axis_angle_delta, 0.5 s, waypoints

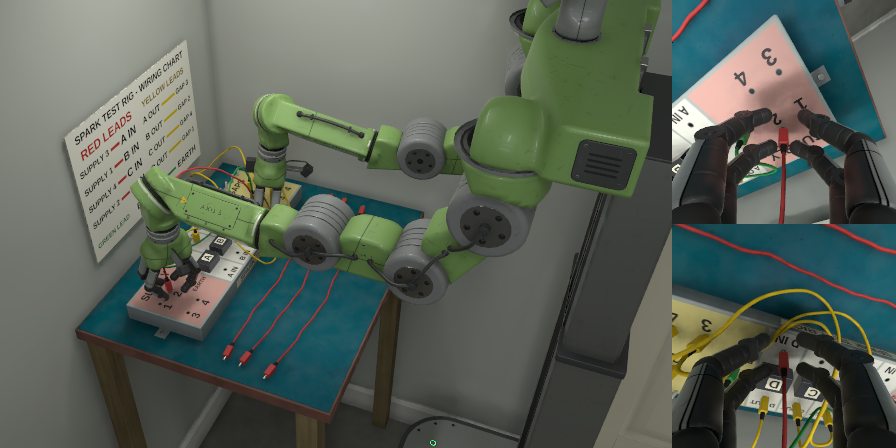R 598 -119 76, 10 4 -99, -34 94 1, 25, tips 18 -21 147, 18 20 147, -18 21 147, -18 -21 146. L 675 168 75, 9 -7 -99, 58 81 -1, 25, tips 18 21 147, 18 -20 147, -18 -14 144, -18 14 144. Base. Camera 20 1010 1092, 26 -72 -64, -93 -36 2

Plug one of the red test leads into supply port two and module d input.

right position: 0.0 0.0 0.4; rotation: -0.05 1.00 -0.09 0.4; gripper: 2.5; thumb: 0.0 0.0 0.0; index: 0.0 0.1 0.0; middle: 0.0 0.0 0.0; ring: 0.0 0.1 0.0
left position: 0.0 -0.1 0.4; rotation: 0.75 0.66 0.02 1.7; gripper: 2.5; thumb: 0.0 0.0 0.0; index: 0.0 0.0 0.0; middle: 0.0 -0.5 0.2; ring: 0.0 0.6 0.2
base: 0.0 0.0 0.0
